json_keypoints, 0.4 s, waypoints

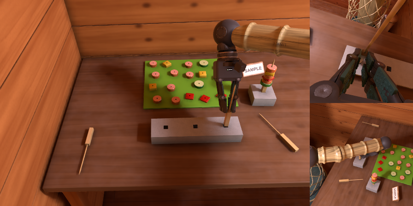R 721 157 109, -63 -12 -77, -19 98 0, 13. Base. Camera 121 263 725, 68 15 -72, 18 -98 -4
{"arm": {"points": [796.0, 171.7, 201.1, 723.7, 141.2, 108.9, 717.5, 173.7, 108.9]}, "base": [0.0, 0.0, 0.000]}

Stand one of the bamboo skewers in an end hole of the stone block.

{"arm": {"points": [796.5, 171.7, 191.1, 723.0, 147.6, 98.8, 719.3, 167.3, 98.8]}}
